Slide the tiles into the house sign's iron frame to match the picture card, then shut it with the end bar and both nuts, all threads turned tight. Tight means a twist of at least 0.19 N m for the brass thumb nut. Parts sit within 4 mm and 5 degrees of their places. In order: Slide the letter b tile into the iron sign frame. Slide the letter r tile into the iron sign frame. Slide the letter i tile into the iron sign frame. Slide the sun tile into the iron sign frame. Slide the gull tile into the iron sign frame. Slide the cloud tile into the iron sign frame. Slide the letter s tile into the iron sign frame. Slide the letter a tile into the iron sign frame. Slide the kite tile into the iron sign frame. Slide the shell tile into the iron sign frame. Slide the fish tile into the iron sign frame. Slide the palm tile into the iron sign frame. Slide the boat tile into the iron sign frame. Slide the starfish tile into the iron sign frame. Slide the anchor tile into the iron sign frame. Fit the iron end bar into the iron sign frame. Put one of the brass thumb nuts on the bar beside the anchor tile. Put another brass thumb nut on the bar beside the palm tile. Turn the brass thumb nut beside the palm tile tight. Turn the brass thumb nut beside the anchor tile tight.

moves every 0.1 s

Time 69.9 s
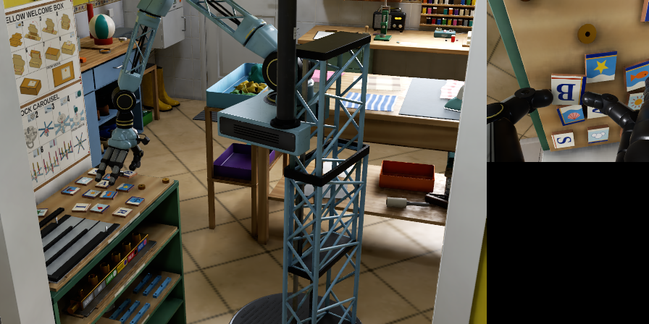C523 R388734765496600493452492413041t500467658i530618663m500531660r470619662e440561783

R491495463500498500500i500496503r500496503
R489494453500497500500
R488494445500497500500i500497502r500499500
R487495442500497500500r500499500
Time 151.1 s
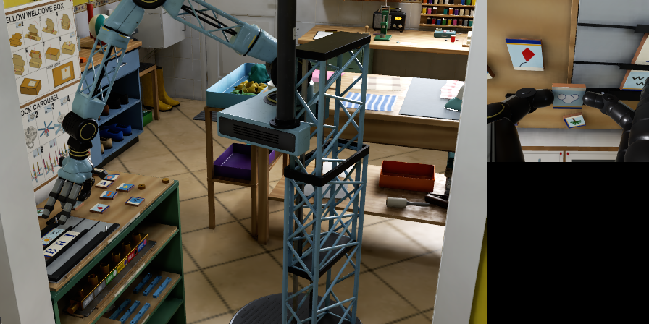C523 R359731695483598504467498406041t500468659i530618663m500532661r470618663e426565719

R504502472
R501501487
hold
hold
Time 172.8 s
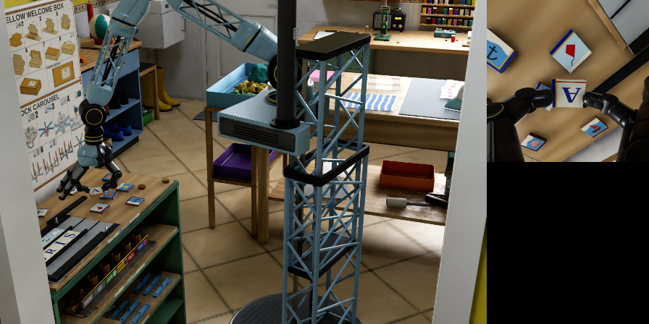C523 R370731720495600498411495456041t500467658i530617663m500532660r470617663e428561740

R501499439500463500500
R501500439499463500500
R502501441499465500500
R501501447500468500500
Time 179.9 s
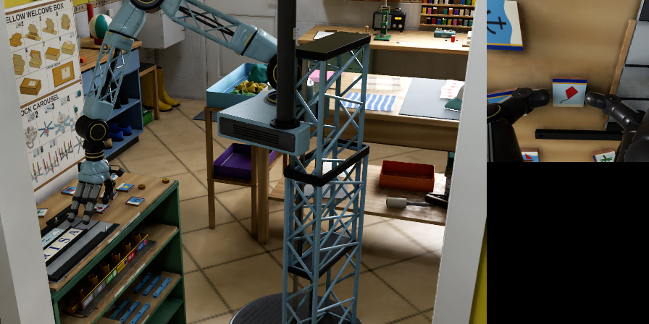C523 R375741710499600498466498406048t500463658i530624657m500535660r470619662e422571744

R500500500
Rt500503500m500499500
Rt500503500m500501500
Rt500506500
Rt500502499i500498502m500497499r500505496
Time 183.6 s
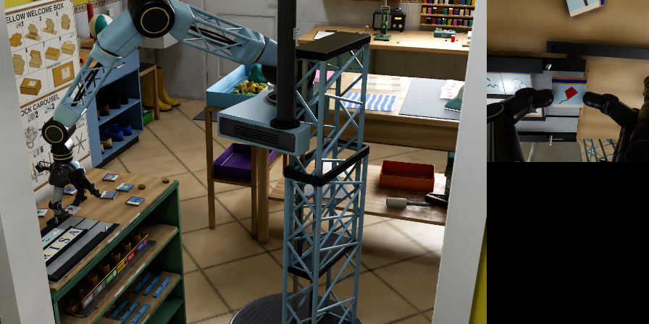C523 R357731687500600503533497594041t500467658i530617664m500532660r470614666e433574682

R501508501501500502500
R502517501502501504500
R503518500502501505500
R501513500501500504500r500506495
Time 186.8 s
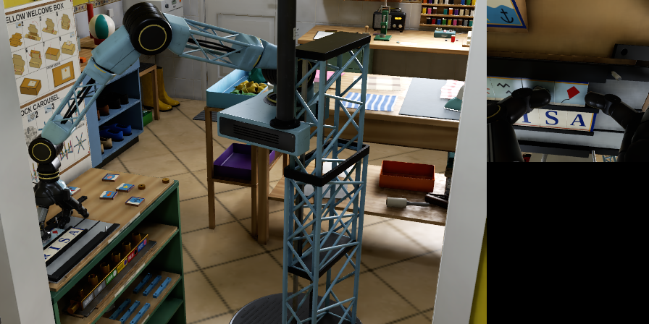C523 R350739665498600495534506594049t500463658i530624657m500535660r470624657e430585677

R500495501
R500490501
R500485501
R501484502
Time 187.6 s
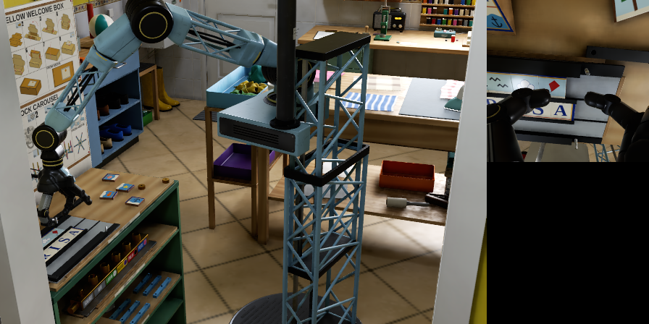C523 R352732676498600495532505595048t500463658i530624657m500535660r470624657e431578681

R511498554501498499500
R512498557502498499500
R512499558
R512499558502498499500
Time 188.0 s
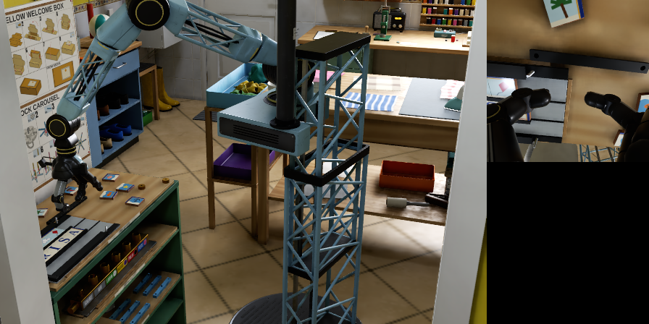C523 R357732700499600497530503595048t500463658i530624657m500535660r470624657e429572694

R512499559502498499500
R512499559502498499500
R512500558502498499500
R512500558503498500500
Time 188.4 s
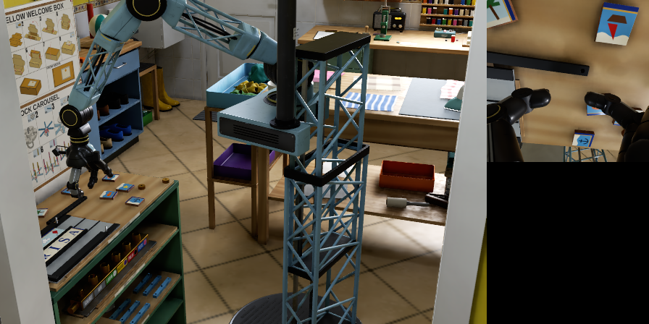C523 R362731724500600500526500596048t500463658i530624657m500535660r470624657e427568708

R512500558
R512500558502498499500
R512501559502498499500
R512501558502498499500
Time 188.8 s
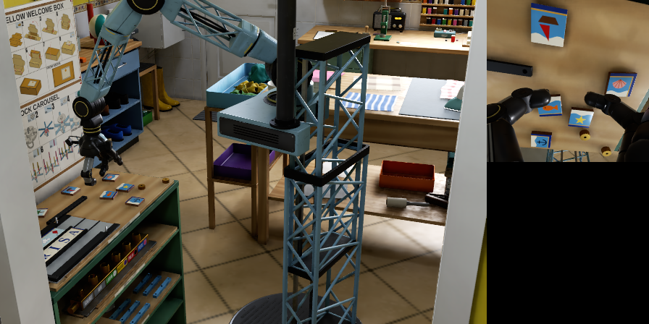C523 R367732749500600503524497597048t500463658i530624657m500535660r470624657e425566722

R512501555502498499500
R511501551
R508501540502499500500
R506501528
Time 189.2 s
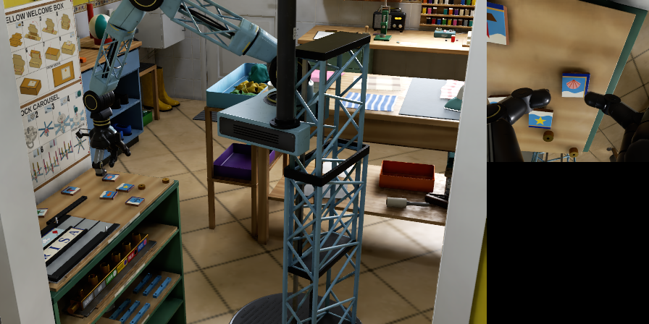C523 R371732769501600505521495598048t500463658i530624657m500535660r470624657e425565735

R503501514
hold
hold
hold
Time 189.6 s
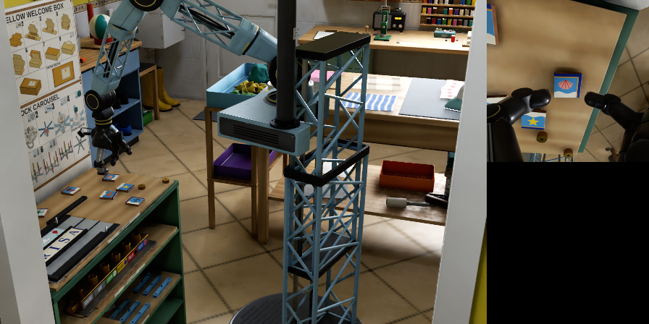C523 R371733771501600505521495598048t500463658i530624657m500535660r470624657e425566737

R502508499
R504516499
R503519499
R501515499
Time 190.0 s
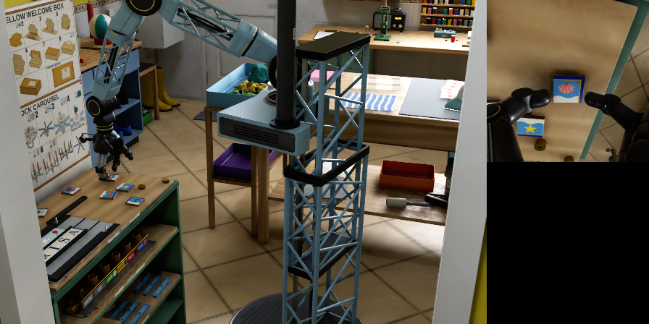C523 R372739770501600505521495598048t500463658i530624657m500535660r470624657e423569737

R501511500
R501508500t500501500m500498500
Rt500505500m500495500
hold
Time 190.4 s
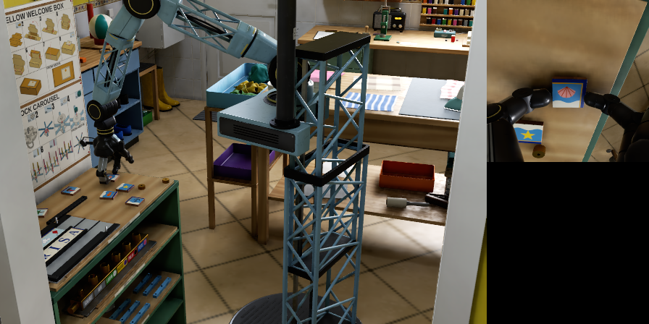C523 R372741770501600505521495598044t500465658i530624657m500533660r470624657e421572738

R500500500t500504500m500501500
Rm500499499
Rt500502499i500497503m500497499r500497502
R500499501i500495504r500495504
R500496501i500494505r500494505
R500491500i500495504
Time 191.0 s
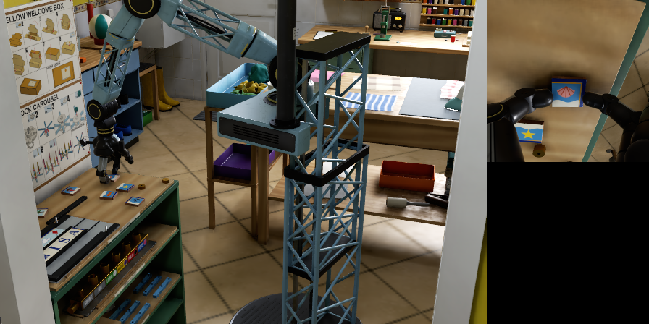C523 R372741770501600505521495598041t500467658i530620661m500532660r470620660e422571738

R500485500r500497503
R500482499500499500500
R502487491500492500500
R502493482500483500500
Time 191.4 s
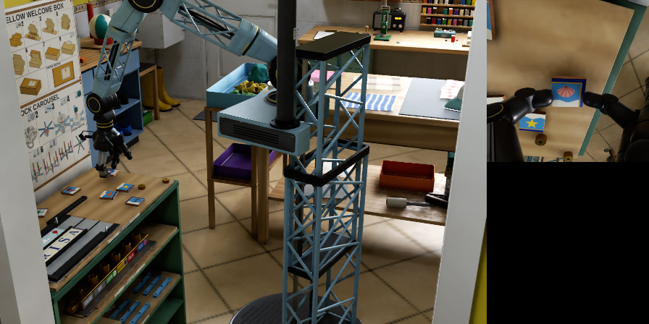C523 R373735769500600505517495598041t500467658i530617663m500532660r470618663e424566737

R504496470500472499500
R505495460500463499500
R506494453500457500500
R507495450500454500500
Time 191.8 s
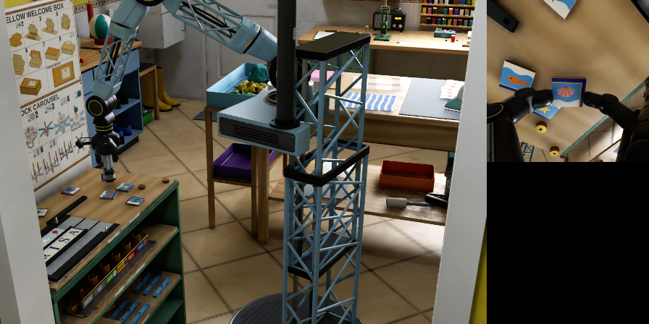C523 R374733753498600505467495594041t500467658i530617663m500532660r470617663e427561734

R507496450500453500500
R507497450500453500500
R507498451500454499500
R506498451500454499500
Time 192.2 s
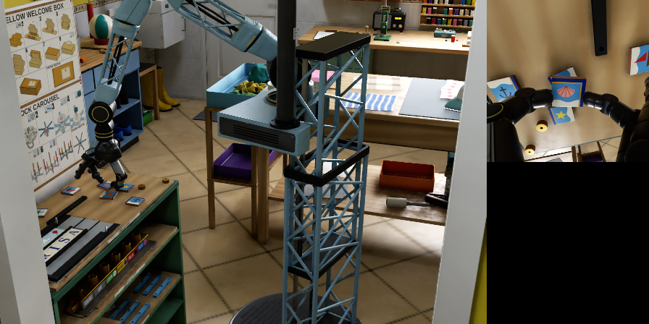C523 R377731732495600503414494550041t500467658i530617663m500531660r470617663e430558729

R506499450499453500500
R507499450499453500500
R507499451500454500500
R506500451500454499500
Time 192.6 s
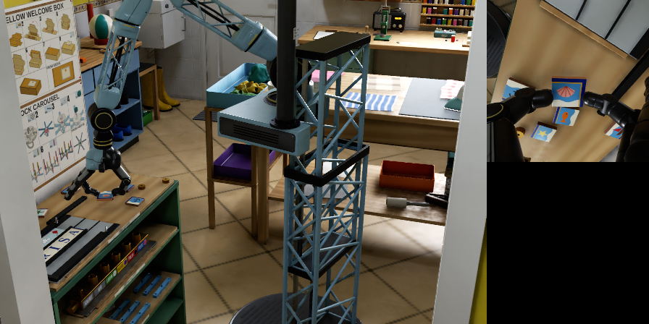C523 R380731711494600500402494482041t500467658i530617663m500531660r470617663e431557726

R506501450499453499500e495506502
R505500452499454500500e494508503
R506500454499456500500e494509501
R506501456500460500500e493511500
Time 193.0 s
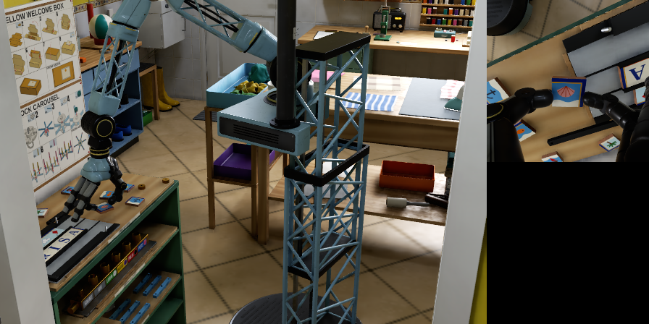C523 R382731690496600496435495424041t500467658i530617663m500531660r470617663e429560725

R504502465500468500500e493511500
R502501476499477500500
R502500488499488500500
hold
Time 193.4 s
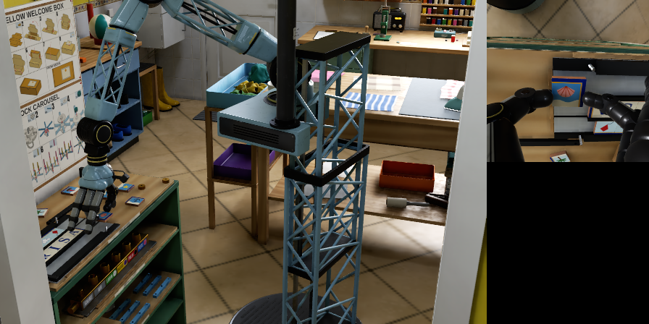C523 R384732679498600495467495406041t500467658i530617663m500531660r470617663e426563725

hold
hold
R499508501501501503500
R498515501502501506500
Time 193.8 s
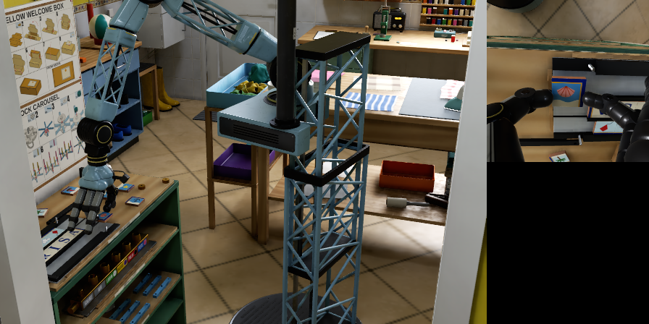C523 R383733679496600496466495406041t500467658i530617663m500531660r470617663e427564723

R500516499502501506500r500501499
R500512500502500504500
R501508501501500502500
R500505500r500499500
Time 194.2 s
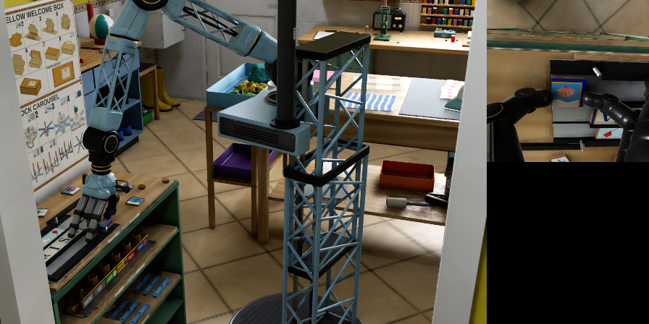C523 R383739679491600498466495406041t500467658i530617663m500531660r470618663e427565713

hold
R501501500
R502501500
R503501500
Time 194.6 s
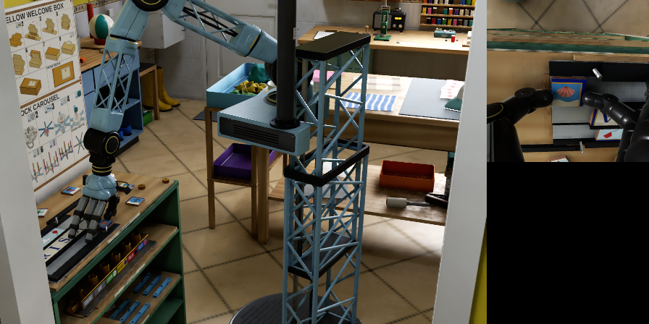C523 R383739679490599497466494406041t500467658i530618662m500532660r470616663e427565713

R501501500499500496500
R500502501498499492500t500501500i500499501m500499499r500501500e487513532
R498502501m500499500
R499500499500500497500t500499500i500499500m500501500r500499500
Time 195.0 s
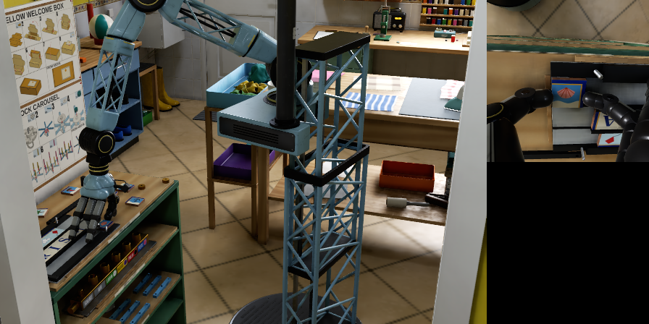C523 R383740679497600495466494406042t500467658i530619662m500532660r470619662e424568721

R500500498i500499500r500498501
Rt500498500m500501500
R500501501500500500500t500498500i500500501m500502500
Rt500497500i500500501m500503501
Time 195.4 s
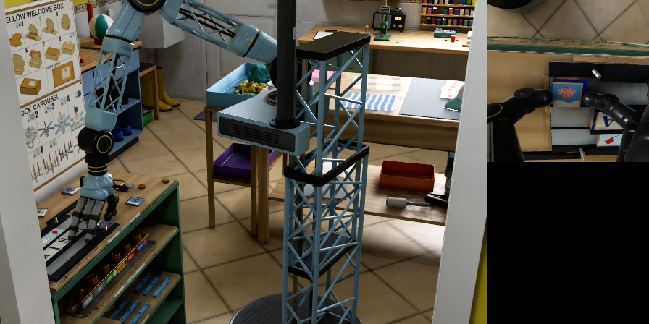C523 R383740679498600495466494406044t500466658i530619661m500533660r470618662e424569722

Ri500499501r500498502
R500500499500500500500m500501500
R498498494496500501500i500496503r500497502
R496497488494499502500i500501498r500498501
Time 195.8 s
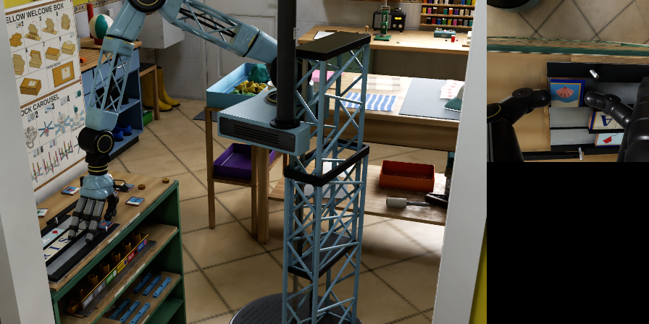C523 R383739677497600492466492406048t500464658i530615665m500535661r470616663e424569723

R492497478495499502500
R489499469r500501499
R487500462t500499500r500502499
R487500463
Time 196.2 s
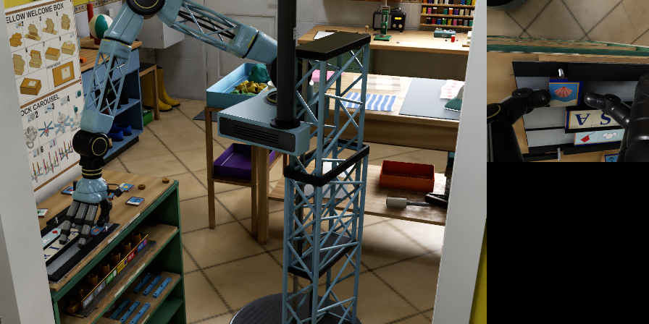C523 R379739665496599488467487406048t500463658i530613667m500535661r470616663e422572720

R489499470
R493499479
R497499490
R499499497
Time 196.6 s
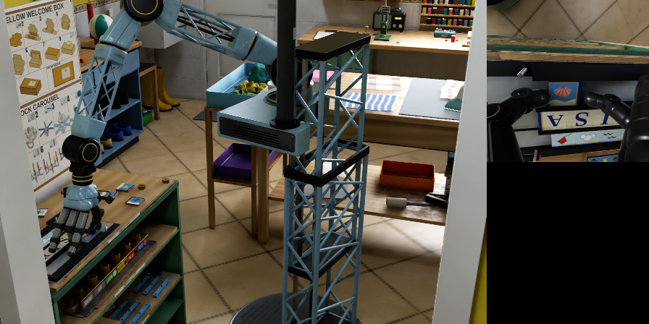C523 R375739656496599488467487407049t500463658i530613667m500535661r470617663e422575714

Ri500506495r500501499
R500500500i500508494r500503497
R500499500
R500496500r500503498
